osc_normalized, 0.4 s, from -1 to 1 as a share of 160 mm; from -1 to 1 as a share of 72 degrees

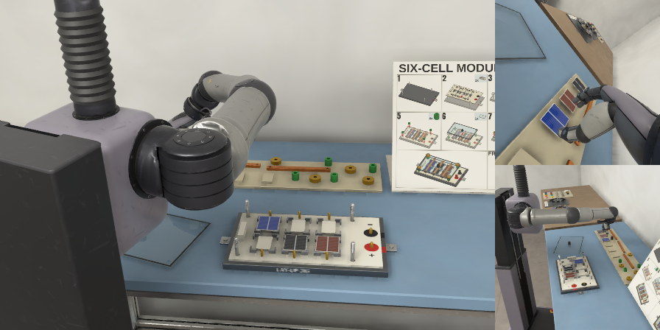R 494 203 68, -2 2 -100, -34 94 2, 50, tips 13 8 104, 20 70 105, 6 71 105, -8 34 55. Base. Camera -557 -611 694, 77 45 -45, 48 -87 -5

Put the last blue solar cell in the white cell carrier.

[-0.003, -0.004, -0.016, 0.000, 0.000, 0.000, -0.23, 0.000, 0.000, 0.000, 0.000, 0.000, 0.000, 0.000, 0.000, 0.000, 0.000, 0.000, 0.000, 0.000, 0.000, 0.000]
